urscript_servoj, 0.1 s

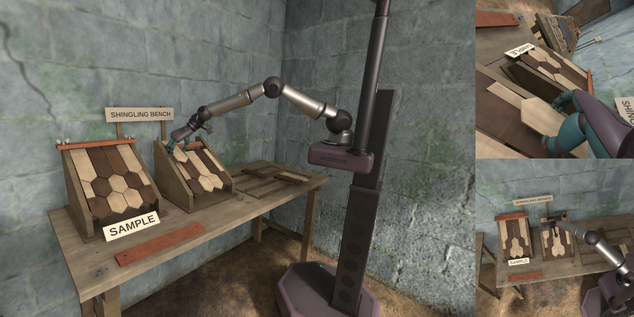R joints -33 66 -9 47 -139 -31 95, 717 416 1004, 43 -8 -90, 18 98 0, 53, tips 16 12 124, 24 79 125, 6 80 126, -10 43 56, -22 41 51. Torso joints 770. Base. Camera -170 1168 1264, 55 -80 -25, -82 -57 4
servoj([-0.5735, 1.1457, -0.1508, 0.8140, -2.4196, -0.5386, 1.6528])
rq_move(114)
set_thumb([0.016, 0.012, 0.124])
set_index([0.024, 0.079, 0.125])
set_middle([0.006, 0.080, 0.126])
set_ring([-0.010, 0.043, 0.056])
set_little([-0.022, 0.041, 0.051])
set_torso([0.770])
set_base([0.000, 0.000, 0.0000])

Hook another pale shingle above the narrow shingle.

servoj([-0.5669, 1.1709, -0.1490, 0.7917, -2.4131, -0.5404, 1.6470])
rq_move(154)
set_thumb([0.017, 0.030, 0.122])
set_index([0.023, 0.069, 0.124])
set_middle([0.006, 0.072, 0.123])
set_little([-0.021, 0.041, 0.051])
